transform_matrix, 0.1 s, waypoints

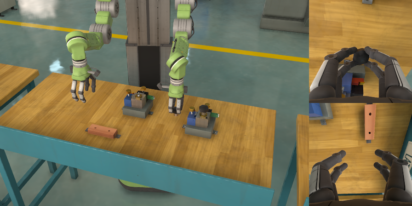R 506 -239 172, 0 0 -100, 96 -28 0, 69, tips 18 -42 147, 18 43 147, -18 43 147, -18 -43 147. L 448 171 57, 0 0 -100, -98 19 0, 15, tips 20 16 145, 18 -15 145, -18 -14 145, -18 16 145. Base. Camera 1732 171 991, -82 -7 -57, -7 100 -2
right matrix: 0.280 0.960 -0.002 0.506 0.960 -0.280 0.003 -0.239 0.002 -0.003 -1.000 0.172; gripper: 0.069; thumb: 0.018 -0.042 0.147; index: 0.018 0.043 0.147; middle: -0.018 0.043 0.147; ring: -0.018 -0.043 0.147
left matrix: -0.188 -0.982 0.000 0.448 -0.982 0.188 0.000 0.171 0.000 0.000 -1.000 0.057; gripper: 0.015; thumb: 0.020 0.016 0.145; index: 0.018 -0.015 0.145; middle: -0.018 -0.014 0.145; ring: -0.018 0.016 0.145
base: 0.000 0.000 0.000

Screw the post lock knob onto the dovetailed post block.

right matrix: 0.277 0.961 -0.001 0.505 0.961 -0.277 0.004 -0.238 0.004 -0.002 -1.000 0.172; index: 0.018 0.042 0.147
left matrix: 0.435 -0.900 0.001 0.432 -0.900 -0.435 -0.001 0.115 0.002 -0.001 -1.000 0.124; gripper: 0.000; thumb: 0.018 -0.010 0.131; index: 0.018 0.022 0.122; middle: -0.018 0.022 0.122; ring: -0.018 -0.020 0.123
